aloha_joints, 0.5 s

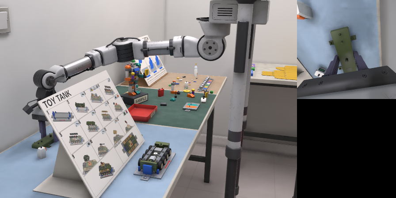R joints -4 86 -101 63 -88 78 -21, 763 371 13, 0 0 -100, 100 -3 0, 45. Torso joints 657. Base. Camera 5 1373 520, 33 -90 -28, -94 -34 1
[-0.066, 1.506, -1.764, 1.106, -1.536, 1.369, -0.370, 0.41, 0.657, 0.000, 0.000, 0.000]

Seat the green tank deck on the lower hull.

[-0.040, 1.608, -1.708, 1.172, -1.477, 1.459, -0.340, 0.32, 0.657, 0.000, 0.000, 0.000]
